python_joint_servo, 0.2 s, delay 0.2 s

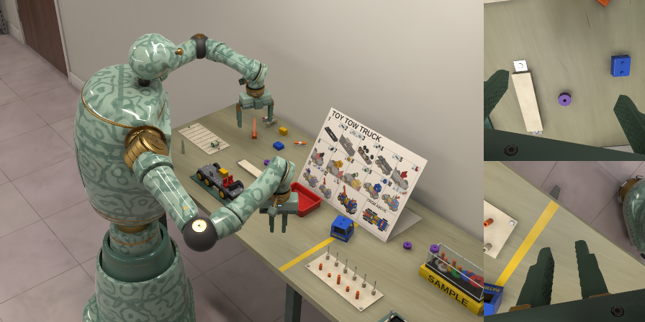R joints 60 65 -43 111 126 -132 7, 452 -366 153, 1 0 -100, -98 18 -1, 24. L joints 97 52 -90 109 123 -108 13, 480 243 150, 0 0 -100, 98 19 0, 110. Torso joints 277. Base. Camera 151 -1742 1410, 11 80 -58, 99 -14 0
right.servo_j([1.051, 1.129, -0.753, 1.939, 2.200, -2.299, 0.114])
right.gripper.move(0.024)
left.servo_j([1.700, 0.902, -1.567, 1.897, 2.139, -1.888, 0.221])
left.gripper.move(0.110)
torso.move(0.277)
base.move(0.000, 0.000, 0.000)

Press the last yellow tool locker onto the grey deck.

right.servo_j([1.053, 1.127, -0.756, 1.939, 2.201, -2.302, 0.117])
left.servo_j([1.699, 0.905, -1.565, 1.849, 2.140, -1.886, 0.221])
left.gripper.move(0.070)
base.move(0.000, 0.000, 0.001)
